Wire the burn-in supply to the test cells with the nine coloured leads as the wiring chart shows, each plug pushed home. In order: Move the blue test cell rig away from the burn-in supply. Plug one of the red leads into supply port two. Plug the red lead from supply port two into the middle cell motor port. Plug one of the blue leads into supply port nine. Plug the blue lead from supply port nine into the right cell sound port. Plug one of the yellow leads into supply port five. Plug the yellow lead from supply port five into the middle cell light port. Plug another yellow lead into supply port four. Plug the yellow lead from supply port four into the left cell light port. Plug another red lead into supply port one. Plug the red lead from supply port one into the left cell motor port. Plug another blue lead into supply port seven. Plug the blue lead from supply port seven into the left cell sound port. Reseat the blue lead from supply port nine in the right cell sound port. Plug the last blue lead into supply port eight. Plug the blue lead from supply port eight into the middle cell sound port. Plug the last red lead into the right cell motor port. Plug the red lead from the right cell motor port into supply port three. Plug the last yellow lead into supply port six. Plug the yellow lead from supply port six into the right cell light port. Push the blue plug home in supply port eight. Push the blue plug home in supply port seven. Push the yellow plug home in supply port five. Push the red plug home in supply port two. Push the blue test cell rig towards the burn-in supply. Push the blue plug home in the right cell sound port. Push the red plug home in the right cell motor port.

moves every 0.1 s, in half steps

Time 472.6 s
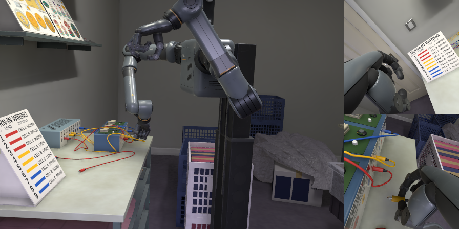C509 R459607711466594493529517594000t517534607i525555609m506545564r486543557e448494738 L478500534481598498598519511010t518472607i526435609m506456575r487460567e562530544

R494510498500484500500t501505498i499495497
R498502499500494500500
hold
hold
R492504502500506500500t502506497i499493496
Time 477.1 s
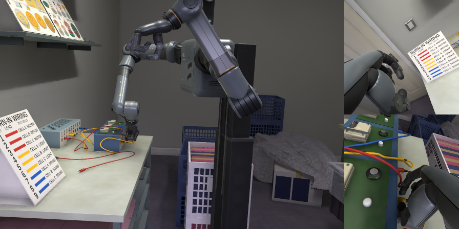C509 R445609711468595495536517592005t517531607i525562609m506544575r487540566e448493739 L478500534481598498598519511010t518472607i526435609m506456575r487460567e562530544

R514474500t500496500i500504500
R529478500
R546480500t500498500
R558482501
R553486500
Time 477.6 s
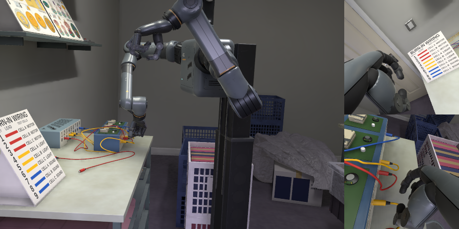C509 R456603711468595495536517592011t517528607i526565609m506544575r487540566e449490741 L478500534481598498598519511010t518472607i526435609m506456575r487460567e562530544

R542488499 L503500499
R522494500
R507498500
hold
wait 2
R501500503
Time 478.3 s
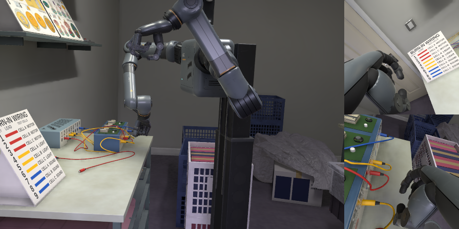C509 R460601711468595496536517592011t517528607i526565609m506544575r487540566e449490741 L478500534481598498598519511010t518472607i526435609m506456575r487460567e562530544

R502500504500502500500 L503500499 B500500503
R504500505 L507500497500498500500 B500500507
R504500505 L512500493 B500500511
R503500507500502500500 L516498491500498500500 B500500514
R505500511500504500500 L513500492500496500500 B500500516
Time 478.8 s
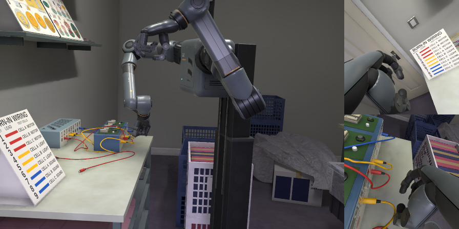C509 R460602710468595495535517592011t517528607i526565609m506544575r487540566e447490739 L484500531481598497597519515010t518472607i526435609m506456575r487460567e566531545

R509500516500504500500 L512500493 B500500518
R509500518500506500500 L509500497500498500500 B500500520
R511500520500508500500 L508500498 B500500521
R511500522500508500500 L507500497 B500500522
R512500525500508500500 B500500522
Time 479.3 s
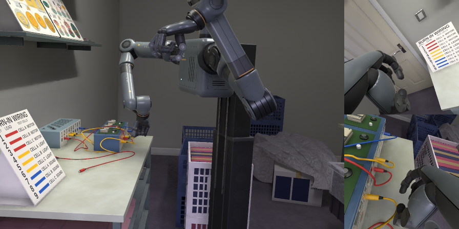C509 R459602708468595495534517593011t517528607i526565609m506544575r487540566e443489736 L497500526481598496595519524010t518472607i526435609m506456575r487460567e576532547

R514500526500508500500 L503500499500498500500 B500500522
R515500527500508500500 L503500499 B500500522
R515500527500508500500 B500500522
R514500526500508500500 B500500521
R514500526502508501500 L497500501 B500500519
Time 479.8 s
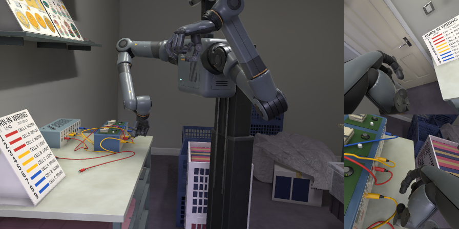C509 R459602708468595494533517593011t517528607i526565609m506544575r487540566e440488732 L509500521482598494593519532010t518472607i526435609m506456575r487460567e585532550

R514500526502508501500 L494500501500502500500 B500500518
R512500525500508500500 L493498503 B500500516
R510500521500508500500 L492498504 B500500513
R511500520500506500500e504496508 L489500505500502500500 B500500510
R509500518500504500500 L488500504 B500500508
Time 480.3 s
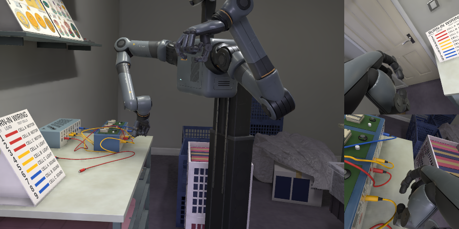C509 R459602709468595495534516592011t517528607i526565609m506544575r487540566e438487730 L515500520482598493591519536010t518472607i526435609m506456575r487460567e591531551

R505500513500504500500 L487500501500502500500 B500500505
R505500511501504498500 L489500502500504500500
R504500508 L488500504
R503500507500502500500 L491500503
R502500504 L493500503
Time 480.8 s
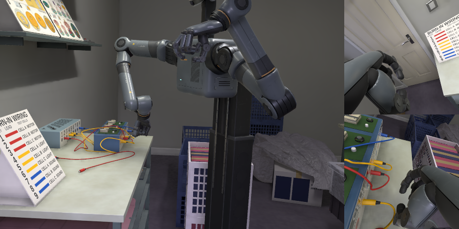C509 R460602711468595496536516592011t517528607i526565609m506544575r487540566e438487731 L513500520482598494592519535010t518472607i526435609m506456575r487460567e591530551

R502500501
hold
hold
R496474495e514488526
R488444489e532476556
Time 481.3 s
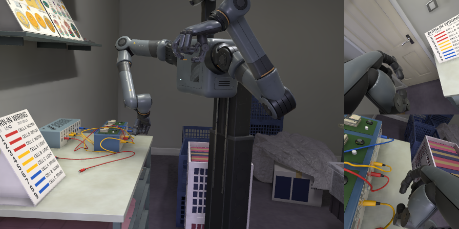C509 R460598710468595496536516592011t517528607i526565609m506544575r487540566e439486734 L513500520482598494592519535010t518472607i526435609m506456575r487460567e591530551

R469426474503498499500e531468550
R450420456e518462520
R431428438504496501500
R417444426504494501500
R410460419504494501500
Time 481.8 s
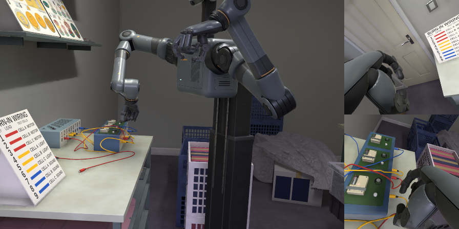C509 R443580696468595498533513594011t517528607i526565609m506544575r487540566e442478737 L513500520482598493592519535010t518472607i526435609m506456575r487460567e591530551

R408476418504494501500
R408490418502492501500
R410500419502492501500e471508422
R410510419503494502500
R410520419503494502500
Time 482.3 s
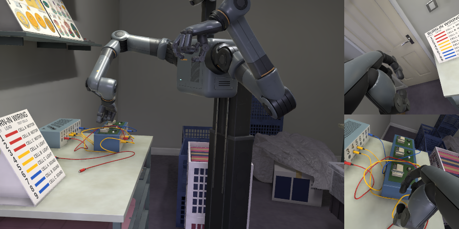C509 R418580673468595499527510596011t517528607i526565609m506544575r487540566e434480717 L513500521482598493592519535010t518472607i526435609m506456575r487460567e591530551

R414536424502494501500
R419548427502494501500
R426564435503492502500
R433578442
R447590454501496503500
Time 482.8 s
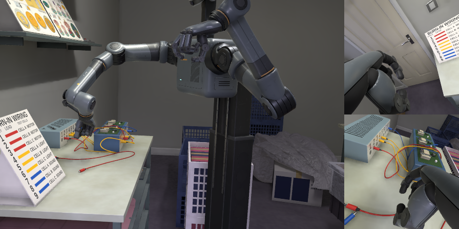C509 R397596655468595501522507597011t517528607i526565609m506544575r487540566e432495694 L513500520482598493592519535010t518472607i526435609m506456575r487460567e591530551

R462596467501496503500
R480582484
R490562493
R497532501499498502500
R501510503
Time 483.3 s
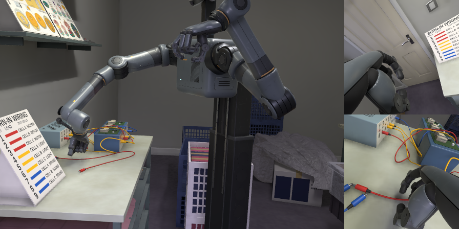C509 R393613651468595501521506598011t517528607i526565609m506544575r487540566e437511682 L513500520482598493592519535010t518472607i526435609m506456575r487460567e591530551

hold
hold
R485508507t500502500i500498500
R473518511m500500499
R473524511t501507498i500494498m500500497r500500498
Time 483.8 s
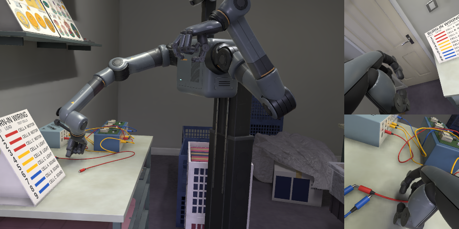C509 R389615653467595501520507598008t517529607i526564609m506544575r487540566e438514681 L513500520482598494592519535010t518472607i526435609m506456575r487460567e591530551

R479524510t500499500i500499500m500500499r500500501
R488520507t501504498i500496498m500500499r500500499
R497516501t500498501i500501501m500500502r500500501
R501510498t500501500i500498500m500500501
Rt500504499i499495499m500500498r500500498
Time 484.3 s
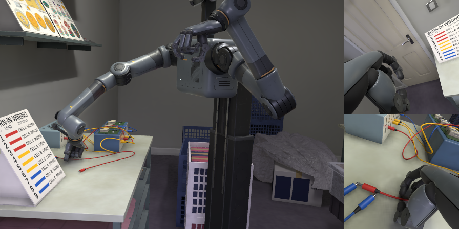C509 R387620653467594500520507598005t518531607i525561608m506544574r487540566e441519679 L513500520482598494592519535010t518472607i526435609m506456575r487460567e591530551

R500500500t499499501i500501501m500500501r500500501
Rm500500501r500500501
hold
R500502500t500498501
R500504500i500501500
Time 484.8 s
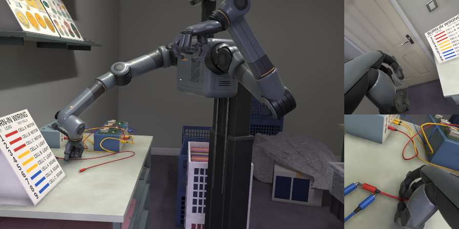C509 R387620653467594500520507598005t517531607i525562609m506544575r487540567e441519679 L513500520482598493592519535010t518472607i526435609m506456575r487460567e591530551

R500504500498500499500
Rt500498501
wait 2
R500504500
R500506500t500497501
hold
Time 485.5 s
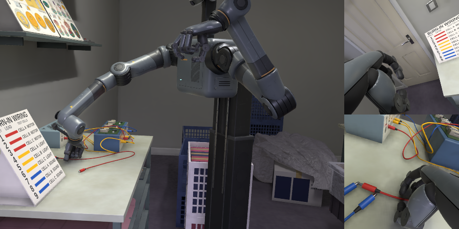C509 R387620653467595500520507598006t518531607i525562608m506544575r487540567e441519679 L513500520482598494592519535010t518472607i526435609m506456575r487460567e591530551

Rt500497502
Ri500501501
Rt499498502
Rt499500502i500498501
Rt499503501i499496501
Rt500504500i500495500
Ri500495500
Ri500495500
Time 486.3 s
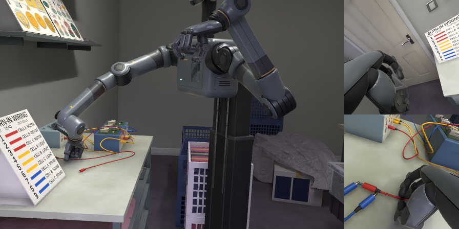C509 R387620653467595500520507598000t518534607i525558609m506544575r487540567e441519679 L513500520482598494592519535010t518472607i526435609m506456575r487460567e591530551

Rt499502501i499495500
Rt499502501i499495500
Rt499503501i499495500
Rt499503501i499495500
Rt499503501i499495499
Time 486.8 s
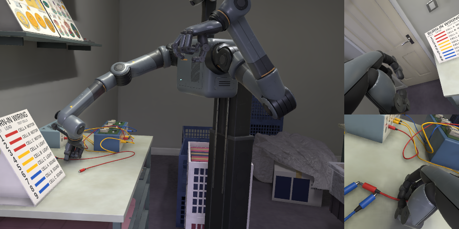C509 R387620653467595500520507598000t518536607i524551609m506544575r487540567e441519679 L513500520482598494592519535010t518472607i526435609m506456575r487460567e591530551

Rt499499500i500499499
R501508503t500503499i500496498m500500499r500500499
Rt500506498i500494496m500500497r500500497
Rt500508497i499493495
Rm500500497r500500497
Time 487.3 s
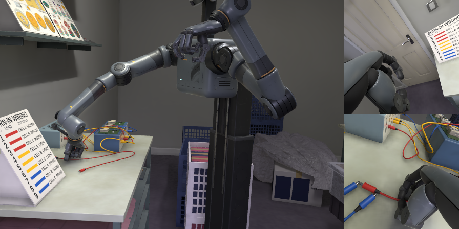C509 R387620653467595500520507598000t518536607i524550609m506544572r487540564e441519679 L513500520482598494592519535010t518472607i526435609m506456575r487460567e591530551

Rm500500497r500500497
Rm500500497r500500497
Rm500500497r500500497
Rm500500497r500500497
Rm500500497
R501498503m500500497r500501497
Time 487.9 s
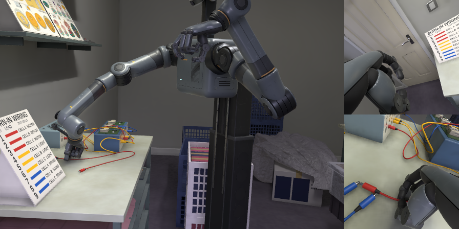C509 R387620653467595500520507598000t518536607i524550609m506544567r487540559e441519679 L513500520482598494592519535010t518472607i526435609m506456575r487460567e591530551

R501490503m500500497
R499482502t500506498i499494497
R499480502t500504499i500496498m500501498r500501499
Rt500503499m500501500r500501500
R501496498m500500501r500501501
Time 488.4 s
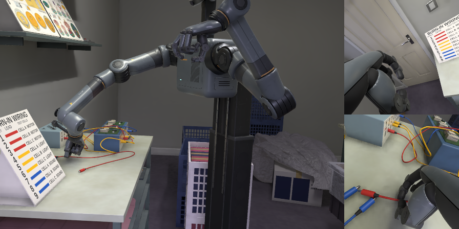C509 R387616654468595500520507598000t518536608i524550609m506545564r487542557e439516681 L513500521482598494592519535010t518472607i526435609m506456575r487460567e591530551

Rm500500502r500500502
L500500500
hold
Rm500500501
R503500499
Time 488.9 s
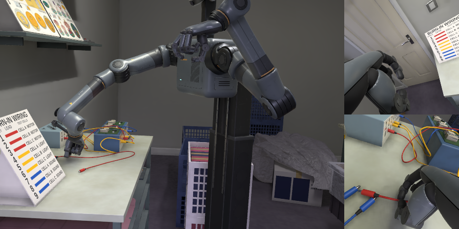C509 R387616653468595500520507598000t518536608i524550609m506545566r487542559e439516681 L513500520482598493592519535010t518472607i526435609m506456575r487460567e591530551

R518500498
R539500495
R558502501
R567504505
R562506508t500504498
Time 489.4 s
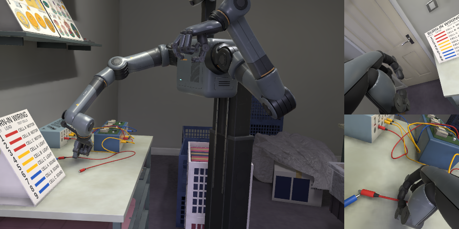C509 R399617653467595499520508598000t518536608i524550609m506544566r487542559e437512685 L513500520482598494592519535010t518472607i526435609m506456575r487460567e591530551

R549506509500500500500
R530504506t499500500i500501499m500500501r500500501
R511502502t499488503i501516503m500499505r500499505
Rt500480503i503527503m500499508r500498507
R500500500t500478502i502527502r500499507
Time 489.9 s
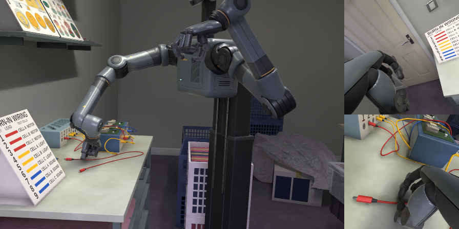C509 R406618655467595499520508598010t517527610i525563612m506543571r487541563e436511687 L513500520482598494592519535010t518472607i526435609m506456575r487460567e591530551

hold
hold
Ri500502500
R500498500
R500484500
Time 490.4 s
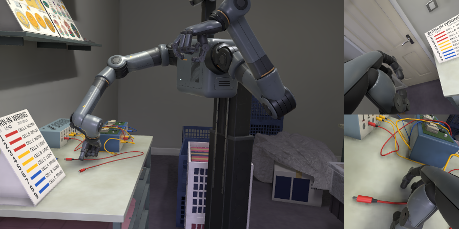C509 R406617655467595500520507598033t517513610i527580611m506543575r487541567e436511687 L513500520482598494592519535010t518472607i526435609m506456575r487460567e591530551

R500466500
R500454500
R500450500
R500452500
R500460500
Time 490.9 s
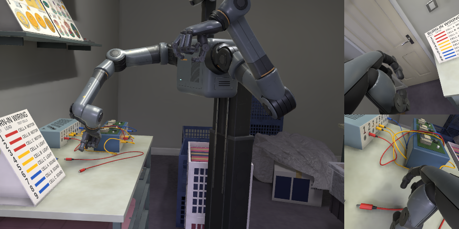C509 R406605655467595499520508598033t517513610i527580612m506543575r487541567e433501691 L513500520482598494592519535010t518472607i526435609m506456575r487460567e591530551

R499476502
hold
hold
R500500500
hold
R492506497502498501500t500504497i500495497
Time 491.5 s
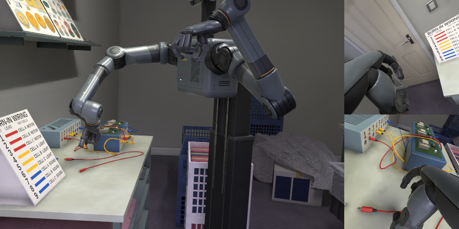C509 R406602655468595500520508598033t517513610i527580612m506543575r487541567e433500691 L513500520482598494592519535010t518472607i526435609m506456575r487460567e591530551

R470526487502492501500t500510497i499490497
R455542481503490499500t500512498i499488498
R454546486t500511500i499490500
R467538492500496500500t501500500i500499500r500500499
R483520496t500495500i500499500
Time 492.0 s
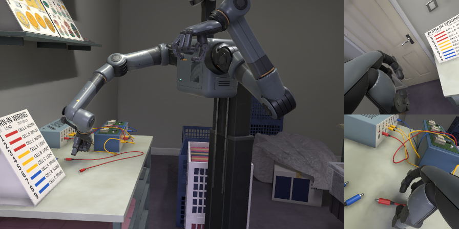C509 R396612651468595500515505599014t517525608i526567609m506543575r487541567e436509684 L513500520482598494592519535010t518472607i526435609m506456575r487460567e591530551

Rt500498500i500498500
Rt500502500
Rt500504500r500500501
Rt500505500
Rt500502499i500498499r500499500
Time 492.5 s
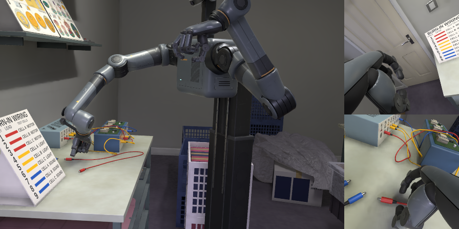C509 R395613651467595499514506599014t518525608i526565609m506543575r487541567e436510683 L513500520482598493592519535010t518472607i526435609m506456575r487460567e591530551

R498500499t500500499i500499500 L499500502
hold
R500500500t500502499i500498499m500500499r500500499
Rt500502501i500501500m500500501r500501500
Rt500502500i500499499m500501500
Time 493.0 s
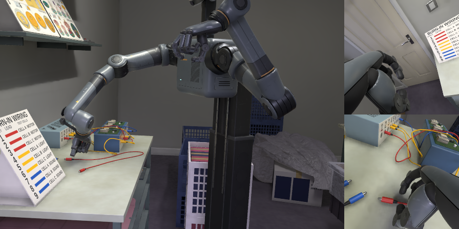C509 R395613651467595499514506599010t518527607i525563608m506543574r487540566e436510683 L513500521482598494592519535010t518472607i526435609m506456575r487460567e591530551

Rt500501501i500502501m500500501r500500501
R489506502499498502500
R474516502497494501500
R473522504498494499500
R482522502500496500500
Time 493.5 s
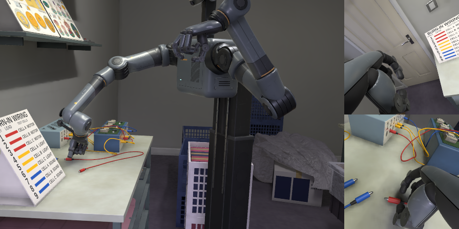C509 R391616651468595497512507599011t518528608i526565609m506544575r487540567e437513682 L513500521482598494592519535010t518472607i526435609m506456575r487460567e591530551

R490520500
R497518501
R500510500
hold
R500500500
Rt500502500i500498500
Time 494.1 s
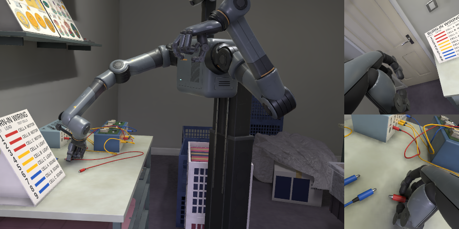C509 R390620651467594497511507599011t518528608i526565609m506544575r487540567e439516681 L513500521482598493592519535010t518472607i526435609m506456575r487460567e591530551

Rt500505500i500495500
hold
Ri500495500
Ri500495500
Ri500495500
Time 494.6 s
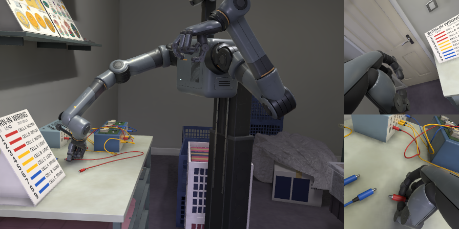C509 R390619651467594497511507599003t518532608i525559609m506544575r487540567e439516681 L513500521482598494592519535010t518472607i526435609m506456575r487460567e591530551

Rt500502500i500495500
Rt500499499i500499499
Rt500502498i500498498m500500499r500500499
Rt500503498i500497497m500500497r500500497
Ri500497498
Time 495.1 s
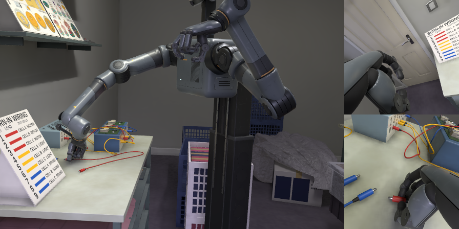C509 R390619651467594497511507599001t517533607i525556608m506544574r487540566e439516681 L513500521482598494592519535010t518472607i526435609m506456575r487460567e591530551

Rt501504499i500497499m500500497r500500497
Rm500500497r500500497
Ri500497499m500500497r500500497
Ri500496499m500500497r500500497
Rt501504499i500495498m500500497r500500497
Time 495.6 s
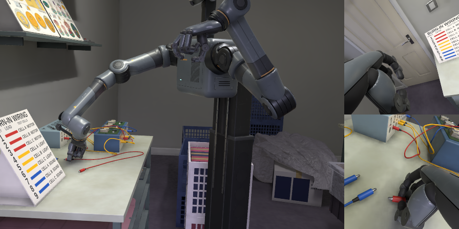C509 R390619651467594497511507599000t517533607i525555609m506544569r487540561e439516681 L513500521482598494592519535010t518472607i526435609m506456575r487460567e591530551

Rt501508497i499492496m500500497r500501498
Rt502513494i499489493m500500497
Ri499489493m500500497r500501499
Rr500501498
R500492500t502508497i499492496m500501498
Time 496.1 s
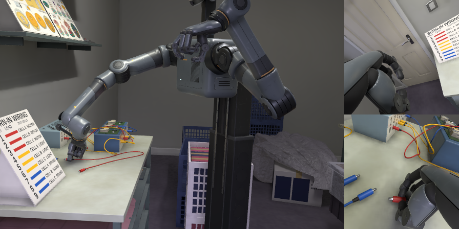C509 R390620651467594497511507599000t516534607i525555609m506544565r487541558e439516681 L513500521482598494592519535010t518472607i526435609m506456575r487460567e591530551

R500482500t502506498i499494497r500501498
R499468502r500501499
R498456506
R495444528500504500500
R490436554500510500500
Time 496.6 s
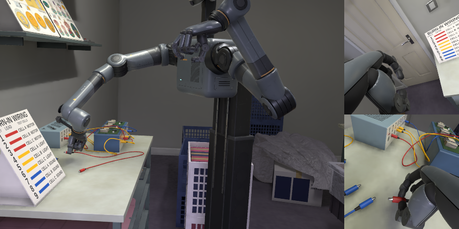C509 R389610654467594497512507599000t516534607i525555609m506545564r486543557e435508686 L513500520482598494592519535010t518472607i526435609m506456575r487460567e591530551

R482430575498514499500t503507497i500493496
R482426590499516497500t503509496i499492495e485430575
R480434600501516498500t503510495i499490494e492440575
R475446607501514498500t503511495
R473464615501510498500t503513494i499488492
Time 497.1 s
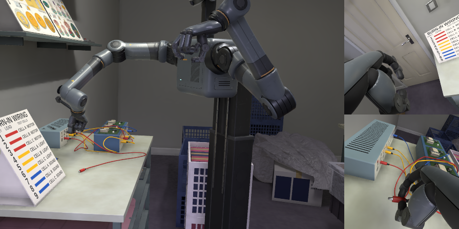C509 R384592679467594501525507597000t517534607i525555609m506545564r486543557e432491707 L513500521482598494592519535010t518472607i526435609m506456575r487460567e591530551

R473480615500508500500t503512494m500500499
R478508606500506500500t502508496i499492495
R485534586502504501500t503506498i500494497
R494558559502504504500 L501500498
R501572534501504506500
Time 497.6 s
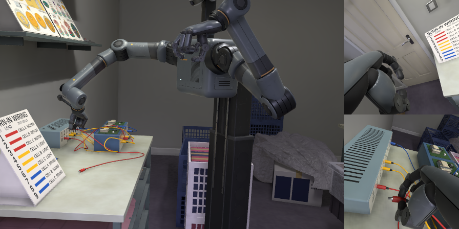C509 R379596704466594503530508595000t517534608i525555609m506545563r486543557e434492720 L513500521482598493592519535010t518472607i526435609m506456575r487460567e591530551

R505570521t502508496i499492495
R504556515501500503500t502510495i499491494
R503532509t502511495i499490494
R504512505501500503500
Rt502506497i499493496
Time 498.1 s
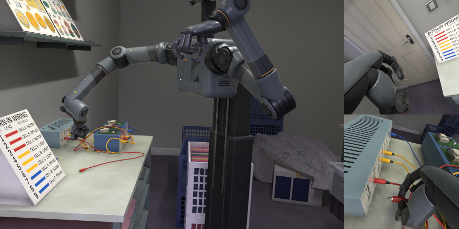C509 R380609707464593504531508595000t517534608i525555609m506545563r486543557e434499718 L513500521482598493592519535010t518472607i526435609m506456575r487460567e591530551

Ri499494496 L500500500
hold
R498500499
R486506503499504502500t503510496i499491495m500500501
R471514504499508502500
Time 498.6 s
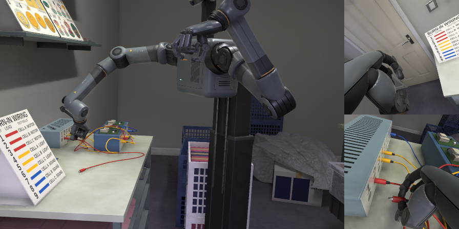C509 R379609708463593504532508594000t517534607i525555609m506545563r486543557e434500718 L513500521482598494592519535010t518472607i526435609m506456575r487460567e591530551

R464512502499506502500t503511495i499490494
R467506502t503513494i499487492
R479502503499502502500m500500499
Rt503510495i499490494
R500500500
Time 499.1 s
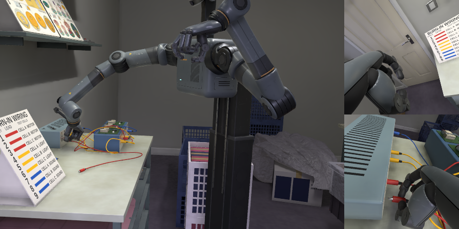C509 R372611708462593505535509593000t517534608i525554609m506545563r486543557e434505714 L513500520482598494592519535010t518472607i526435609m506456575r487460567e591530551

hold
hold
R496502499500502500500
R493504500502504501500
R490504500
